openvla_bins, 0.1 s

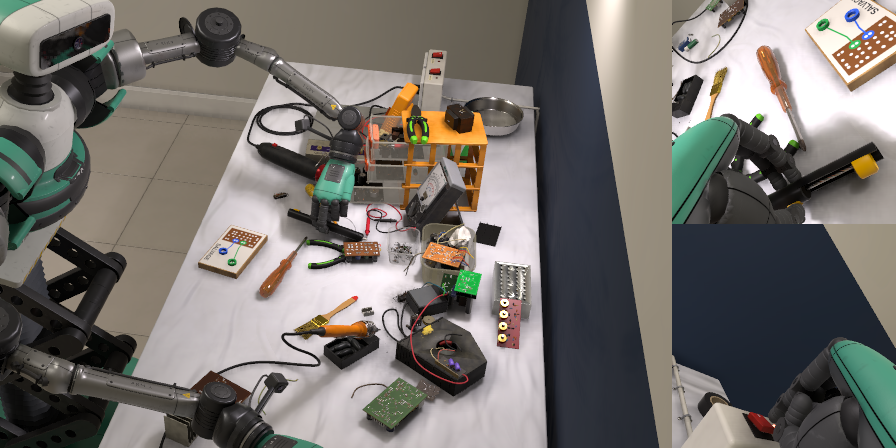R 5 387 1262, 54 83 10, 60 -30 -74, 0, tips 21 44 80, 17 48 124, 6 44 74, -10 40 66, -22 39 59. L -24 -3 1945, -4 80 60, 33 -56 76, 16, tips 14 -29 124, 24 -59 125, 7 -61 125, -10 -42 58, -22 -41 53. Base. Camera 1181, 4 -80 -59

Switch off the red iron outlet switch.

127 129 129 128 128 128 0 128 128 128 128 128 128 128 128 128 128 128 128 128 128 128 128 128 128 128 128 128 3 128 128 128 128 128 128 128 128 128 128 128 128 128 128 128 128 128 128
